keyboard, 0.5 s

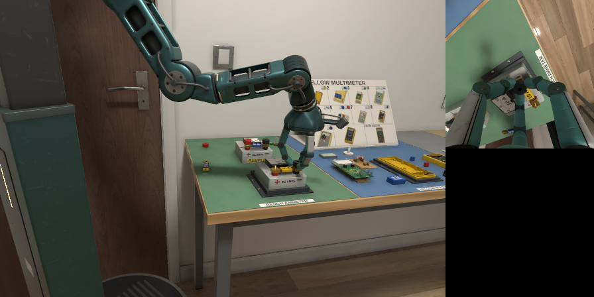R 213 268 651, -1 100 1, -76 0 -65, 18, tips 0 -17 152, 15 9 151, -15 9 152. Base. Camera 352, 1 34 94, 100 -3 0

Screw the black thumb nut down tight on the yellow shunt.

> d1 w1 e23 z5 thumb 0 -22 10 index 23 14 14 middle -23 14 15
